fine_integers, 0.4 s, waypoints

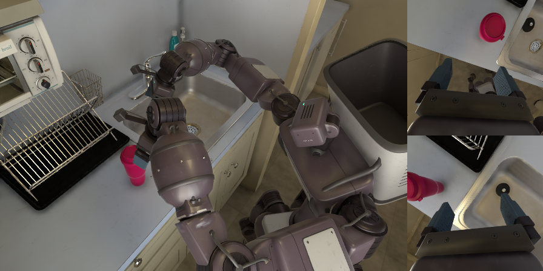R 686 -326 1116, 47 0 -88, 0 -100 -1, 94. L 700 -42 1180, 28 -20 -94, -56 -83 1, 85. Camera 674 471 1764, -16 -68 -72, -98 17 6
68612,-32644,111629,-30431,95,-7567,9400,69964,-4181,117977,28557,-8794,5019,8500

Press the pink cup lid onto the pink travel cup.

68744,-32635,111440,-30442,94,-7530,9400,69364,-2697,118451,28589,-8784,4840,8500
